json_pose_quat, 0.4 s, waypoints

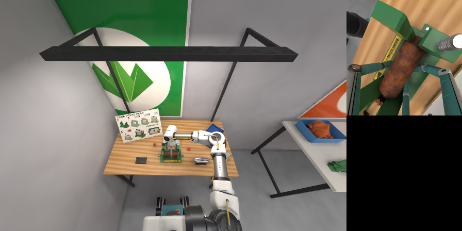R 510 5 35, -27 1 -96, 96 -4 -27, 37, tips 0 -35 199, 14 14 197, -14 14 197. Base. Camera 63 -6 1110, 65 -1 -76, -2 -100 0
{"arm": {"position": [0.510, 0.005, 0.035], "rotation": [0.100, -0.714, -0.687, 0.093], "gripper": 0.037, "thumb": [0.000, -0.035, 0.199], "index": [0.014, 0.014, 0.197], "middle": [-0.014, 0.014, 0.197]}, "base": [0.000, 0.000, 0.000]}

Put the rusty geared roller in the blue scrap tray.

{"arm": {"position": [0.512, 0.000, 0.193], "rotation": [0.096, -0.697, -0.706, 0.085], "gripper": 0.022, "thumb": [0.000, -0.021, 0.196], "index": [0.007, 0.004, 0.194], "middle": [-0.007, 0.004, 0.194]}}
